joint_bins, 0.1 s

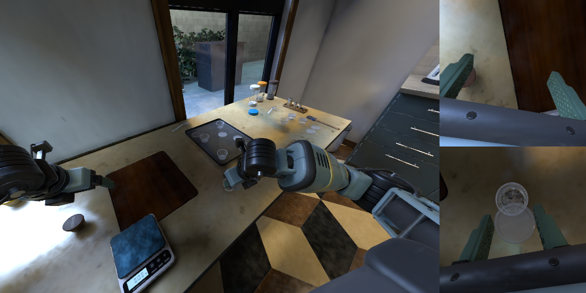R joints 88 43 -60 123 -130 92 55, 515 -171 75, 42 9 -90, 20 -98 0, 51. L joints 109 54 -74 115 -120 84 60, 571 261 134, 49 1 -87, 1 -100 -1, 96. Torso joints 335. Base. Head -17 39. Camera 219 -25 496, 74 -23 -63, -30 -96 0

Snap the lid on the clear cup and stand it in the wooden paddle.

128 125 127 120 126 125 124 105 128 128 128 128 128 128 128 222 128 128 128 128 128 128
